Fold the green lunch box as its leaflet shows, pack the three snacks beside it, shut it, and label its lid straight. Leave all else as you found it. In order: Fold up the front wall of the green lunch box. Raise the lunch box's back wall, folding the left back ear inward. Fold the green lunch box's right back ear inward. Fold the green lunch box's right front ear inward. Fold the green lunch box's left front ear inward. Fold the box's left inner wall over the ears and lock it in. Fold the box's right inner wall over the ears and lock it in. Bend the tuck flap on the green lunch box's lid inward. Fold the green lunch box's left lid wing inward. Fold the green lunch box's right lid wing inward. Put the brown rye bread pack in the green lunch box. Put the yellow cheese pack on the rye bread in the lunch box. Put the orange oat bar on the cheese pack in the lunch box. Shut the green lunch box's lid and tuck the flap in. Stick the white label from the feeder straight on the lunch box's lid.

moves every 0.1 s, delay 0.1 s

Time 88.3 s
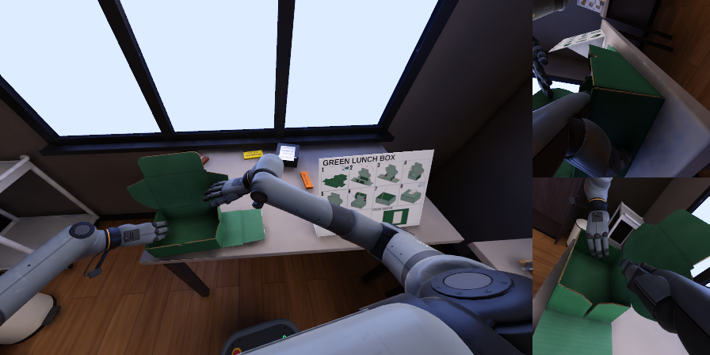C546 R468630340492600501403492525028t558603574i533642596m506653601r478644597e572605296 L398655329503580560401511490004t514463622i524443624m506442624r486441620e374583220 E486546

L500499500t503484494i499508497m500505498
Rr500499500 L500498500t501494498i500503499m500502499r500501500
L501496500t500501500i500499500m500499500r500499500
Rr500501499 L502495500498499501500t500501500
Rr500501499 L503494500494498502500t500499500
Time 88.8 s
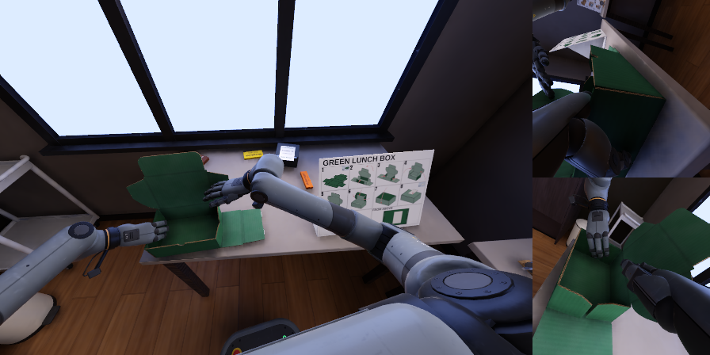C546 R468630340492600501403492525028t558603574i533642596m506653601r478643598e572606295 L399654329503580560401511490006t514465623i524442624m506442624r486441620e374583219 E486546

L505494501492498502500t500499500i500499500m500499500r500499500
L505495501491497502500t500501499i500497500m500497500r500497500e495487510
L504496501491497502500t501508500i501492501m500492500r499492500e496489511
L504496501491498502500t502504500i500497500m500497500r500497500e497491511
L504498501491498501500t502508500i501493500m500494500r499493501
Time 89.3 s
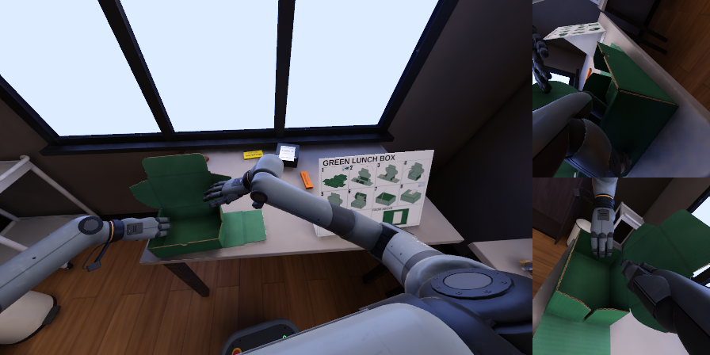C546 R468630340492600501403492525028t558603574i533642596m506653601r478644597e572606295 L400652329496588547401505484013t514467623i525438624m506437624r486436620e371577223 E486546

L504498502491498501500t502503500i500497500m500498500r500497501
L504500502490499501500t501508500i501491500m500493500r499492500
L503502502490499500500t501503500i500497500m500497500r500497500
L503502502490499500500t500507501i501493500m500493500r499494500
L503503502489500501500t500503500i500498500m500497500r500499500
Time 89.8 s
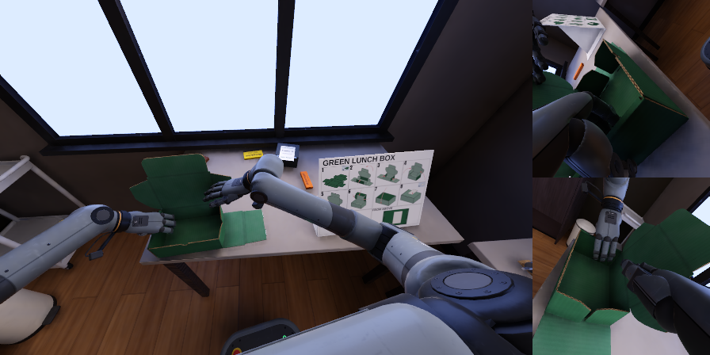C546 R468630340492600501403492525028t558603574i533642596m506653601r478644597e572606295 L402652329494595530402500481030t517477623i526429624m506430624r485428621e371576230 E486546

L504505503489500501500t500507500i501494500m500494500r500495500
L503507503490499500500t500503500i500498500m500498500r500499500
L502511502492499500500t500505500i500496500m500496500r500496500
L501512501494500500500m500497500
L501507500496500500500
